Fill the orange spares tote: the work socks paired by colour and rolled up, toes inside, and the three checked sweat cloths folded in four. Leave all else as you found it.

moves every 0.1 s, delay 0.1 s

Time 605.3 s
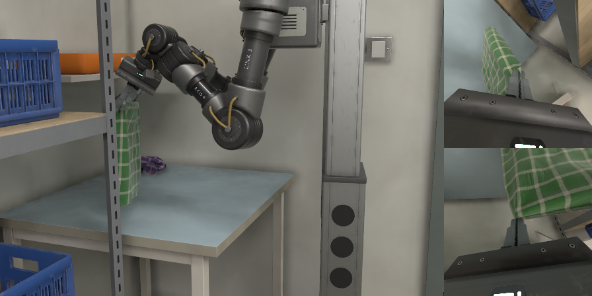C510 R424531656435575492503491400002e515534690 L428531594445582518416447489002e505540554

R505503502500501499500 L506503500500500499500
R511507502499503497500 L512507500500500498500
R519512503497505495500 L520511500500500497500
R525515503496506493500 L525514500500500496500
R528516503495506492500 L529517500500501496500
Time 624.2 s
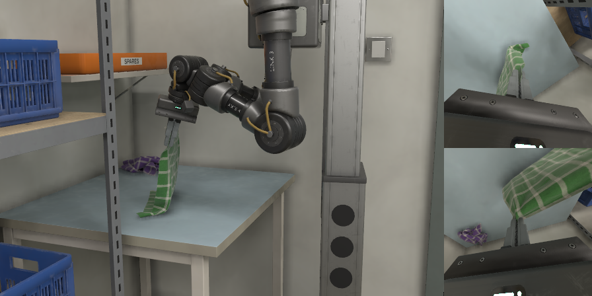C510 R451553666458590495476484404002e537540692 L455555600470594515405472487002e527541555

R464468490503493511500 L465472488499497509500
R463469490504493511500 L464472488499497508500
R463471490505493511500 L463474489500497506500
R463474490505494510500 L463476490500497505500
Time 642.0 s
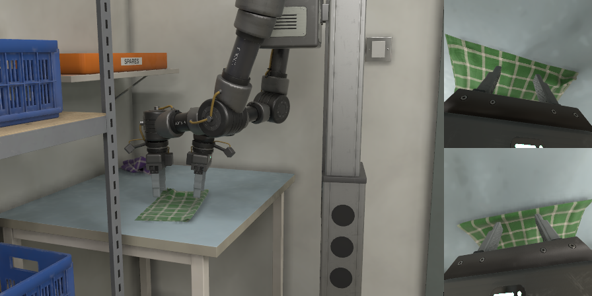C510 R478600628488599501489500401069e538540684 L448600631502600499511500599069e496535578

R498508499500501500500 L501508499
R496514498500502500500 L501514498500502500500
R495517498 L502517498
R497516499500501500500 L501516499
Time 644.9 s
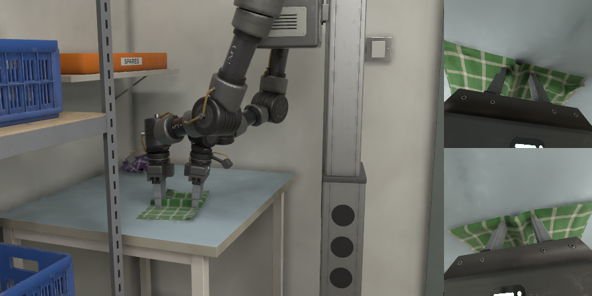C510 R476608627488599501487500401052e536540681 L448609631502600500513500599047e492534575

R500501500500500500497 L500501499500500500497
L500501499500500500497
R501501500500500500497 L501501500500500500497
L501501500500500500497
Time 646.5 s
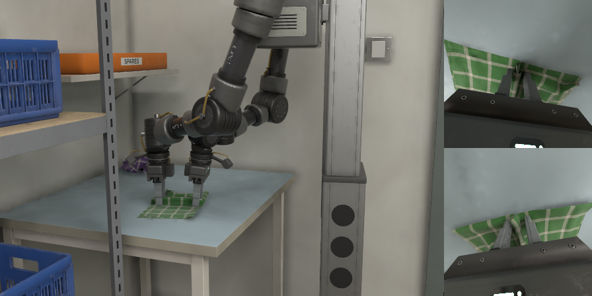C510 R476608627488599501487500401026e536540681 L448609631502600500513500599023e493534575

R500501500500500500497 L500501500500500500497
L500501500500500499497
R500501500500500500497 L501501500500501499497
L501501500500501500497
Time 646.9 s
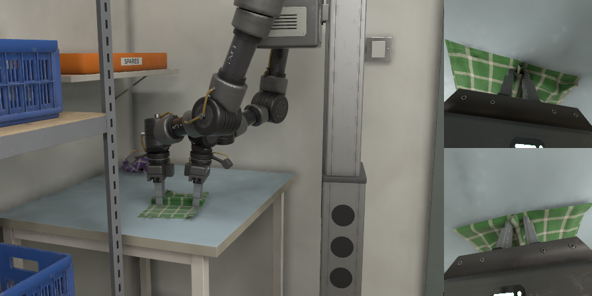C510 R476608627488599501487500401021e536540681 L448609631502600500513500599018e492534575

R500501501500500500497
L500501499500500500497
R501501500500500500497
L500501500499500500497
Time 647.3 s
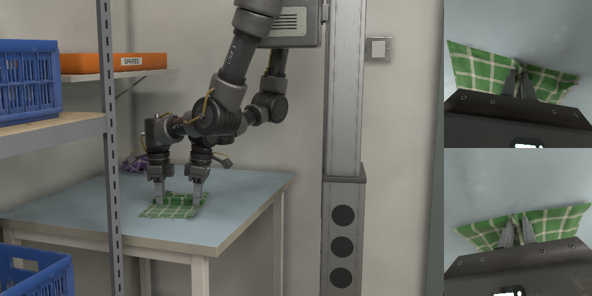C510 R476608627488599501487500401016e536540681 L448609631502600500514500599013e493534575

R500501500500500500497
L500501500500500500497
R500501501500500500497
hold
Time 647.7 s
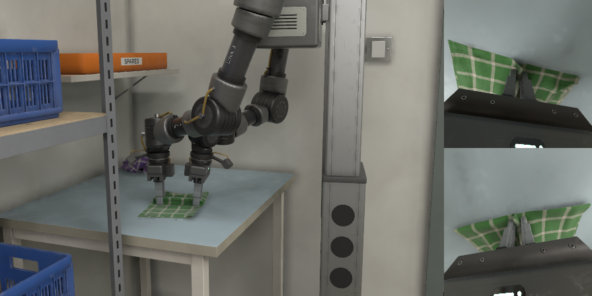C510 R476608627488599501487500401011e536540681 L448609631501600500514500599010e492534575

R500502501500500500497
hold
R500501500500500500497
hold
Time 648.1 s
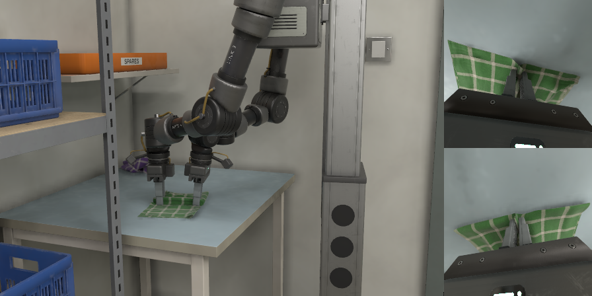C510 R476608627488599501487499401003e536540681 L448609631501600500514500599010e492534575

hold
hold
hold
R501500500500500500490 L500500500500500499495
R501499500 L500498500500500499495
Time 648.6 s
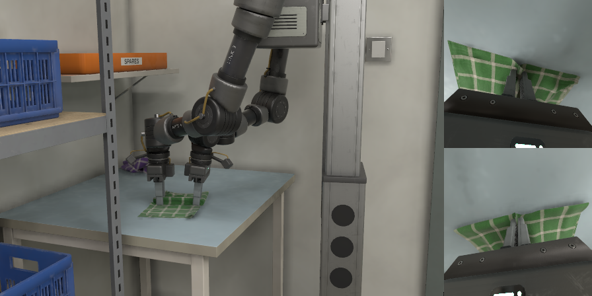C510 R476608627488599501487499401003e536540681 L448609631502600500514500599010e492534575

L500498500500500500495
R500499500
hold
hold
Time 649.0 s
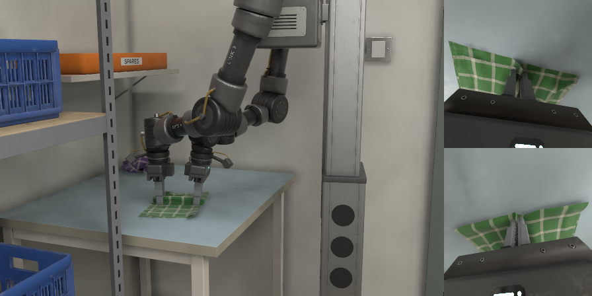C510 R476608627488599501487499401003e536540682 L448608631502600500514500599010e493535575

hold
hold
hold
L500500500500500500515
hold
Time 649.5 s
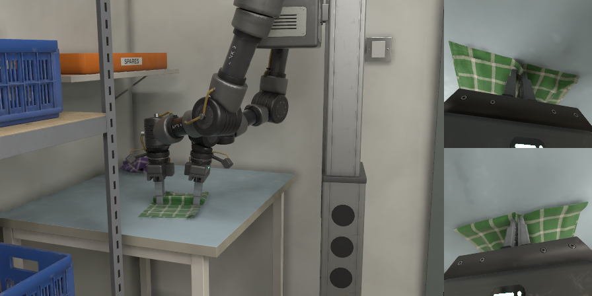C510 R476608627488599501487499401003e536540682 L448608631502600500514500599011e493535575

hold
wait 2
L500499501
hold
hold
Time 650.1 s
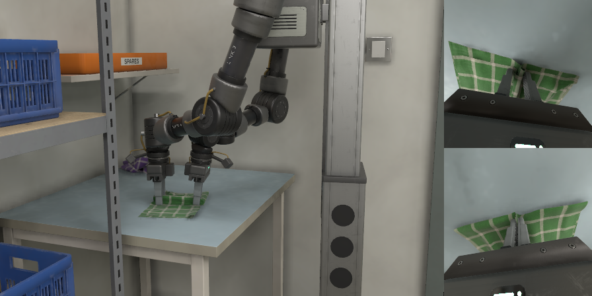C510 R476608627488599501487499401003e536540682 L448608631502600500514500599024e493534575

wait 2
L501500501
L501500502
hold
L500500501
L500501501
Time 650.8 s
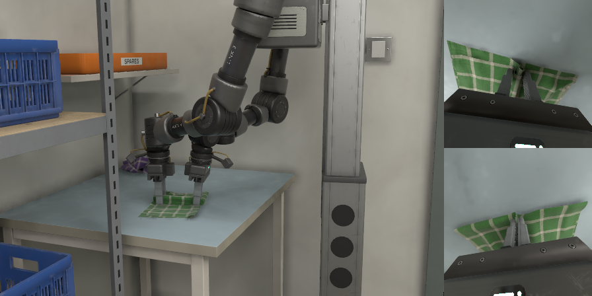C510 R476608627488599501487499401003e536540682 L449608632502600500514500599024e493534576

L500502501
L500502500
L500502500
hold
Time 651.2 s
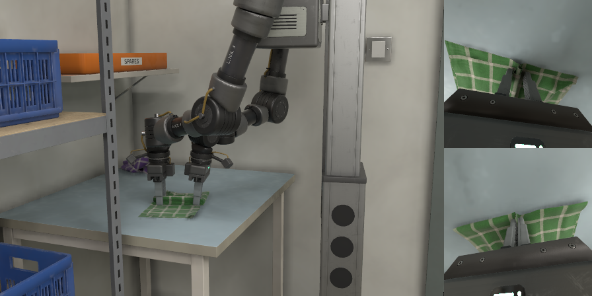C510 R476608627488599501487499401003e536540682 L449609632502600500514500599024e492534576

hold
hold
L500501499500500500497
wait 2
L500501500500500500497
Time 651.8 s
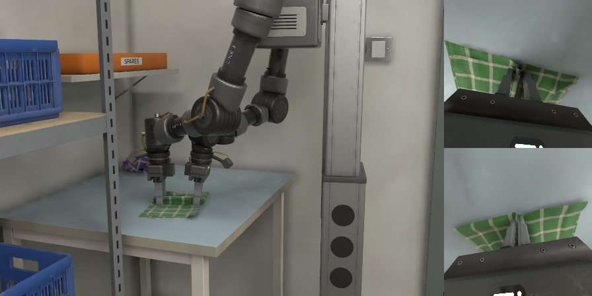C510 R476608627488599501487499401003e536540682 L449609632502600500514500599021e492534576

hold
L500501500500500500497
hold
L500501500500500499497
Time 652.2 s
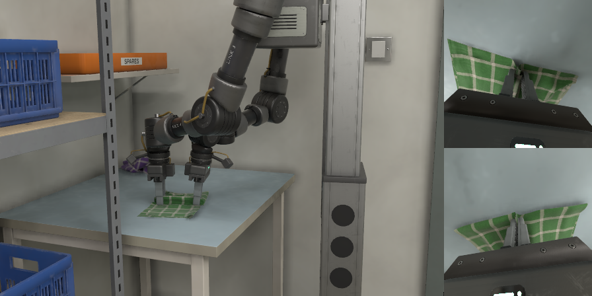C510 R476608627488599501487499401003e536540682 L449609632501600500514500599016e492534576

hold
L500501500500500500497
hold
L500501499499500500497
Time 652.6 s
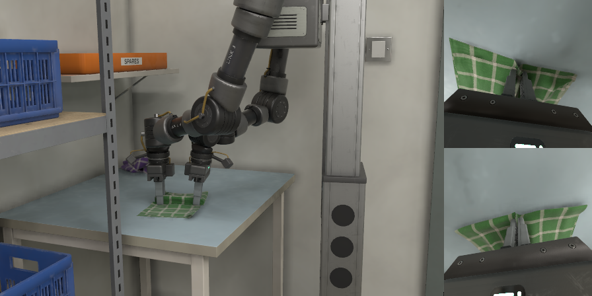C510 R476608627488599501487499401003e536540682 L449609632502600500514500599011e492534576

hold
L500501500500500500497
hold
hold
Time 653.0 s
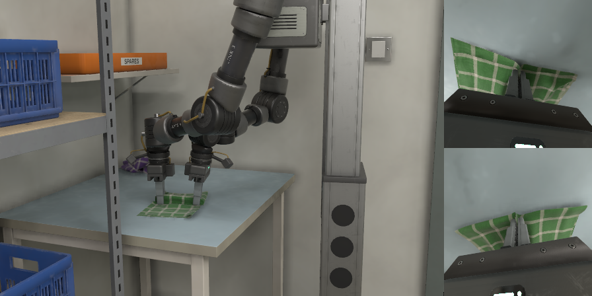C510 R476608627488599501487499401003e536540682 L449609632502600500514500599003e492534576

hold
hold
L500500499
L500498498
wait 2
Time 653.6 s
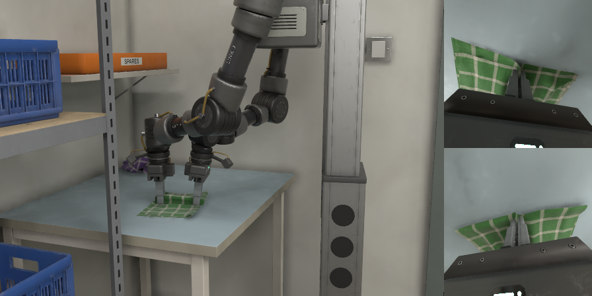C510 R476608627488599501487499401003e536540682 L449608632502600500514500599003e492534576

L500500500
hold
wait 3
R499495501501497500500 L499494498501497501500
R498489503502494501500 L497487497502494501500
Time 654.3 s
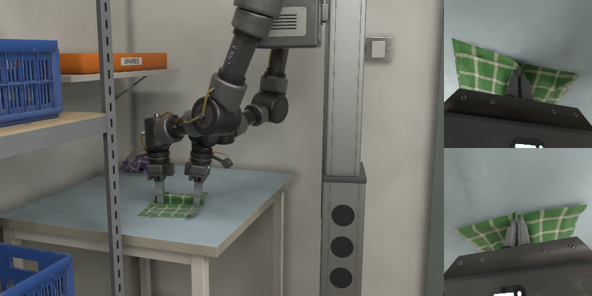C510 R476607627488599501488500401003e536540682 L448607631501600500513500599003e493535575

R496481505504491502500 L496479495503491502500
R495477506505489503500 L495473494504488503500
R494474507505487504500 L495470492504487504500
R494474507505486504500 L495470492504486504500
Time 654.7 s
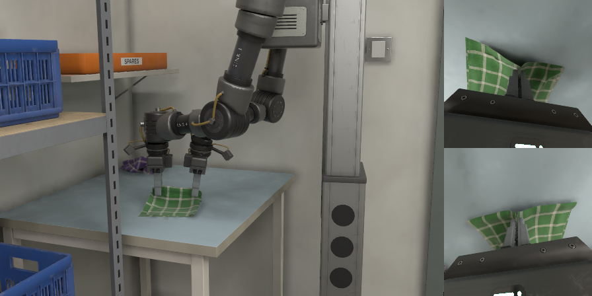C510 R474599629483598505502505400003e533540687 L446598629497600506498494600003e500537574

R494477509506486503500 L496475495505486503500
R494480511506486503500 L497479498506485503500
R494483513507485503500 L498483499507485503500
R493485514507484503500 L499485500507484504500
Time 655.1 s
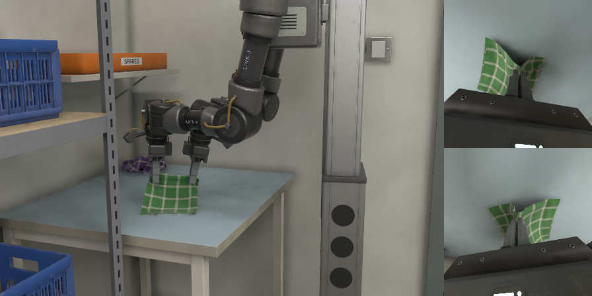C510 R472591633478597508518512402003e530539691 L445590628492599511481488597003e506538575

R493486514508484503500 L500486501508484503500
R494486515508485503500 L499486501508485503500
R493486514508485503500 L499486501508485503500
R493486514508485503500 L499486500507485504500
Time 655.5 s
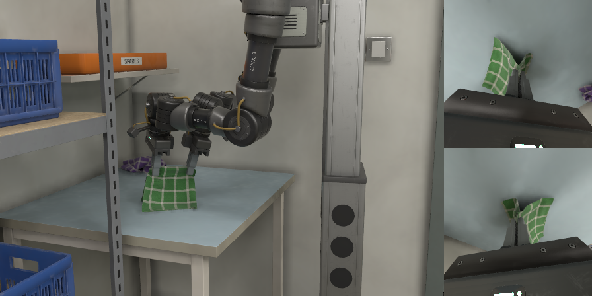C510 R469585639471595513540525412003e525537698 L445583628484597520460475588003e513540572

R493486514508485503500 L499486500508485503500
R493485514508485503500 L498485500508485503500
R491483514507485503500 L498484501508485503500
R489481514506485504500 L497482503507486503500
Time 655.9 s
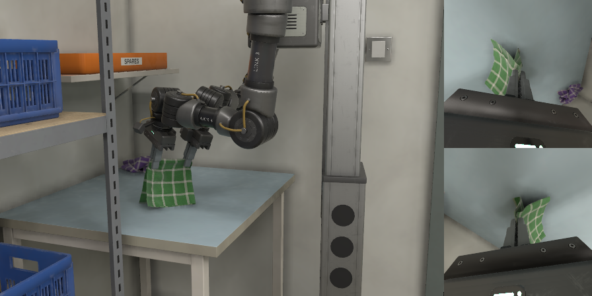C510 R466579644464592516556535425003e522535704 L444577628475593525445465575003e516541568

R486479514505486504500 L495479504506487503500
R484477513504486505500 L493477505506487503500
R482476513503487505500e502498510 L492477505505488503500
R482475513503487505500e503498509 L492477506506488502500
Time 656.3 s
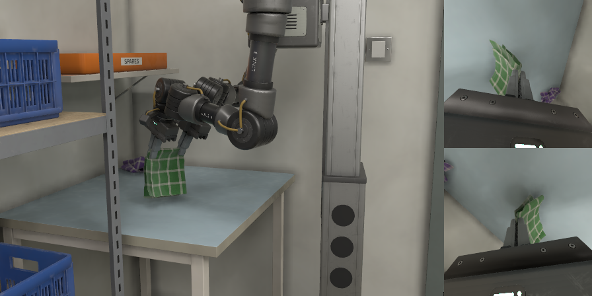C510 R461572649456589514565542437003e521534708 L442570630467590528435457563003e515541565

R483475513503487504500e505499508 L492476505506488502500
R483474513504486505500e503498510 L492475505506488503500
R482474511503486506500 L493475504507489503500
R482473508503486507500 L493475503508490504500
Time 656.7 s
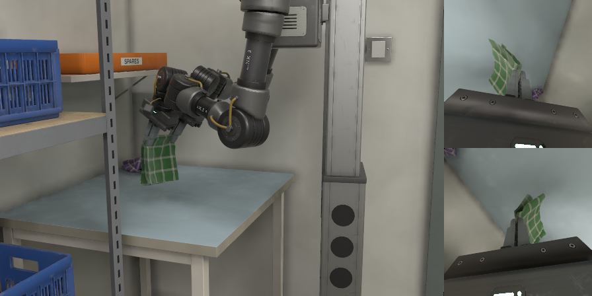C510 R454562654449585509573549452003e523533711 L439561632460587528428451548003e509540562

R482472505502486508500 L495475502509491504500e484497483
R483471504502486508500 L495474501509492505500
R483471503502486508500 L495474501509492505500
R484472503502487508500 L494474501509492505500
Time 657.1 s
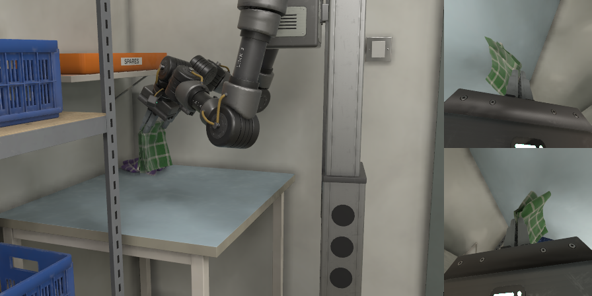C510 R446549656438579499575558469003e525534712 L437549633450580534426440531003e499538553

R486476503502489507500 L495478501508493504500
R488481502502491506500 L497484501506495503500
R493488501501494504500 L498490500504497502500
R496492501 L499494500
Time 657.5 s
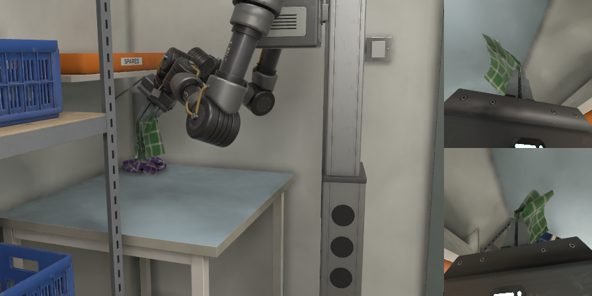C510 R442542657433574493574565480003e528535709 L435543633444575536427435520003e491535547

R499497501500499501500
hold
hold
hold
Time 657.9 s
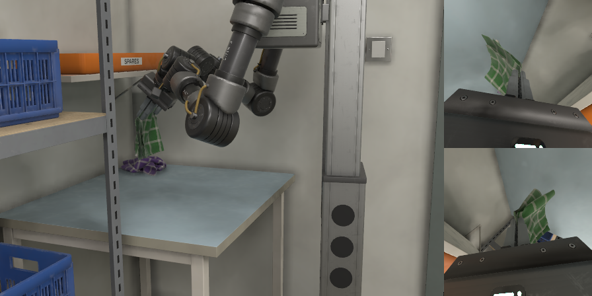C510 R441541658432573492573566481003e529536708 L435542633443574536427434519003e490535547

hold
hold
hold
R500500500 L500500500500499500500
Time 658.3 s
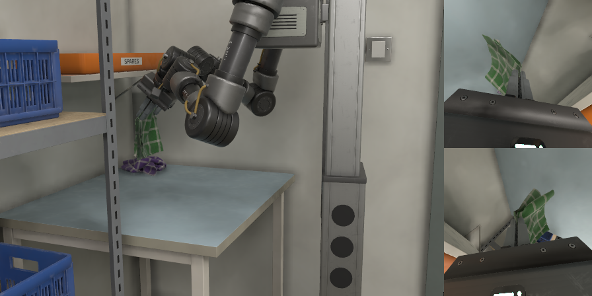C510 R441541657432573492573566481003e529536708 L435542633443574536427434519003e490535547

hold
hold
hold
hold
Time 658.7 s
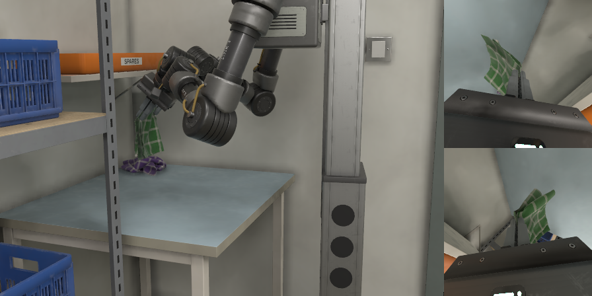C510 R441541657432573492573566481003e529536708 L435542633443574536427435519003e489534546

hold
hold
hold
hold
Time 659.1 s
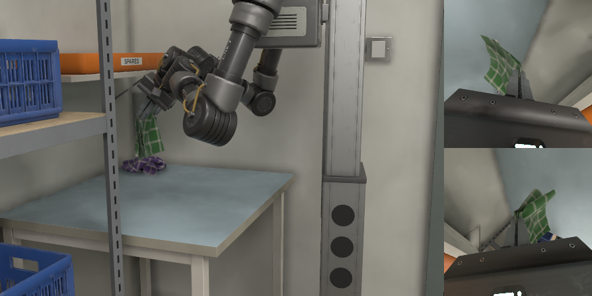C510 R441541657432573492573566481003e529536708 L435542633443574536427435519003e489534546

R499494500 L499493501501501501500
R497487500500500501500 L497486501
R496479499499500502500 L495478502501502501500
R494472500499500503500 L493473501501502502500
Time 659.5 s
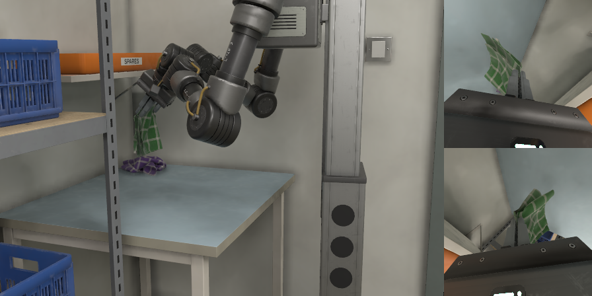C510 R440537657431572492572566481003e529537702 L434537633443573538428434519003e493536552

R493470501498500503500 L492469502501503502500
R492469501498500503500 L490469501501503502500
R492470501499500503500 L490469501502503502500
R493470501499500503500 L491470501502502503500
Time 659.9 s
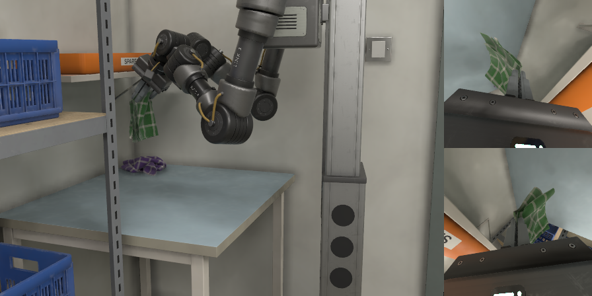C510 R438526657429570490570568480003e529538692 L431527634443571541430432521003e499538563

R494475501499500503500 L493475501
R496481500 L495481501501501501500
R497488500 L497487500501501501500
R498493500500500501500 L499493500
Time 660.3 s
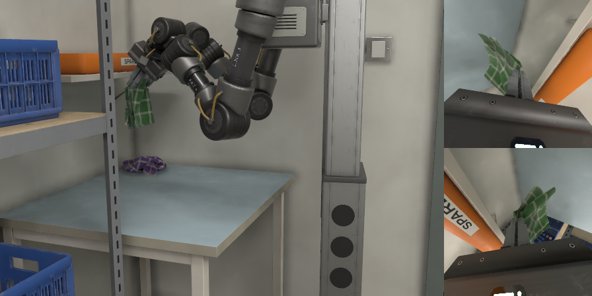C510 R436517657427568489568570479003e524538685 L428518634443569544432430521003e498537572

R499496500 L499496500
hold
hold
hold
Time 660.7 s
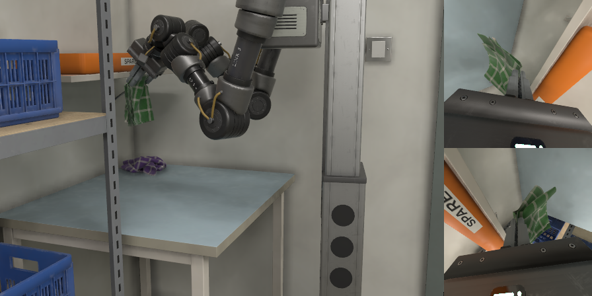C510 R435516658427567489568570479003e523537684 L428516634442569544432430521003e498536574

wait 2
B500500499
B499500490
B497500474
R501500501 L501500502500501500500 B495500456
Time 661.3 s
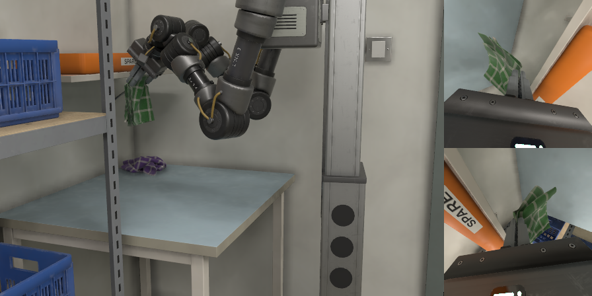C510 R436516659427567490567570477003e525537685 L429517636443569545433430522003e497536576

B494500443
R502499503 L502499503 B493500435
B493500434
R500500500 B493500438
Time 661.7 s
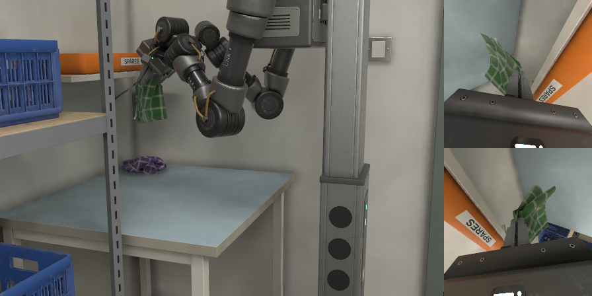C510 R448516679426567503563570466003e541537688 L437516657452569554438430534003e493536587

B495500449
B496500464
R499500499 L499500499 B498500482
hold
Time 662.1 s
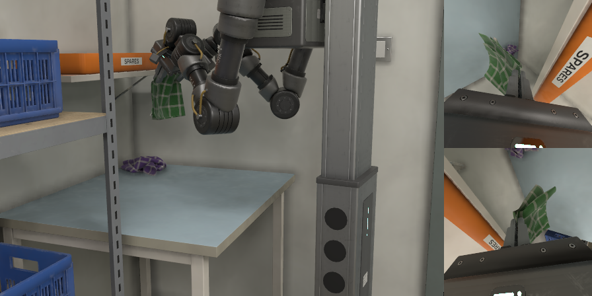C510 R459516691427567512558570459003e550537689 L445516672459569560442430542003e492536593

R498500498 L499500498
hold
hold
hold
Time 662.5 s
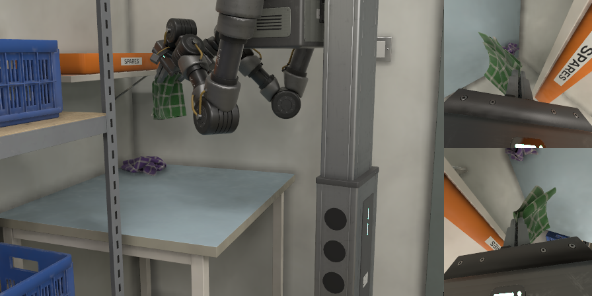C510 R459516692427567513557570458003e551537689 L445516672460569561443430542003e492536593

hold
hold
hold
hold
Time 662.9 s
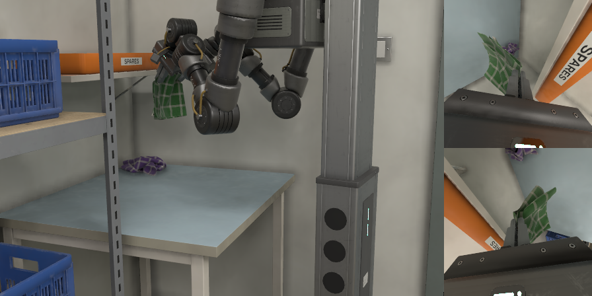C510 R459516692427567513557570458003e551537689 L445516672460569560443430542003e492536593

hold
hold
R499491501501500502500 L499491501501500502500
R497481502503499504500 L497481502503499504500
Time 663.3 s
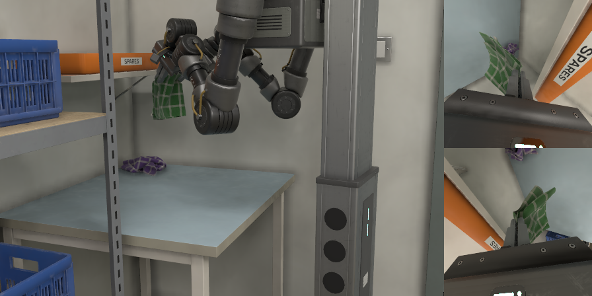C510 R459516692427567513557570458003e550537689 L445516672460569561443430542003e492536593

R494468504505499506500 L495468503505499506500
R493460505506498508500 L494461504506499508500
R492455506506498509500 L494455505506499509500
R493454506506498510500 L494454505507498509500
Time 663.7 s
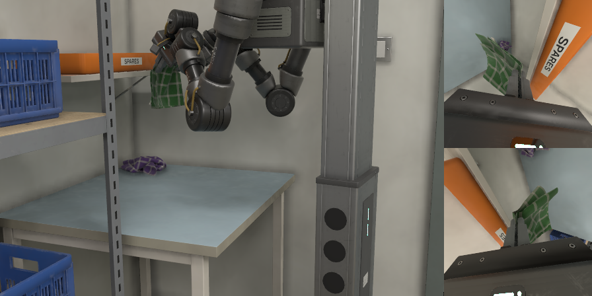C510 R457503693421560516552578464003e542534692 L443504673453561564449422537003e482533596

R493454506506499510500 L494454505507498509500
R493454506507498510500 L494454505507498509500
R492453507506498509500 L494454506506499509500
R493454507506499508500 L495454506506499509500
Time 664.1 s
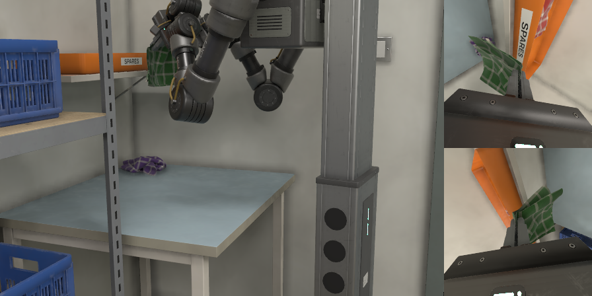C510 R454486696414547518542587472003e532529695 L441486675445549568458414528003e471526602

R494454508506499508500 L495454507506499509500
R495455509506499508500 L496455507506499508500
R494454509505499508500 L497455508506499507500
R494456509505500508500 L496456508506499507500
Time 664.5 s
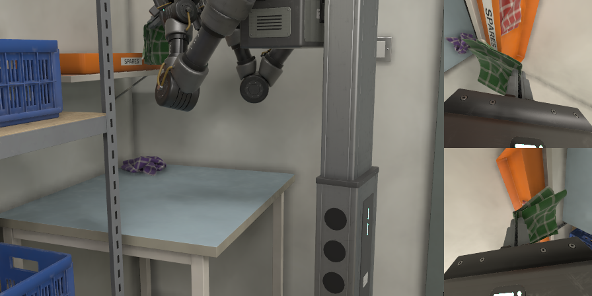C510 R452470698410538520534592479003e524523697 L439470678440538570467408521003e464519608

R489464512504500505500e476479502 L490464511
R483474517e478480499 L483474515501499502500
R474485522500500497500 L476486521499498498500
R469494526498501494500 L470494524497497495500
